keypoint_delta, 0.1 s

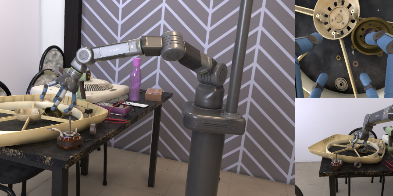R -381 327 1281, -52 85 -7, 83 52 23, 99, tips 0 -58 147, 58 0 147, 0 57 147, -58 0 147. Camera 426, 2 21 98, 100 -8 0

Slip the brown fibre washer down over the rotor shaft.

R497511493485482507487500497t500500500i500500500m500501500r500500500
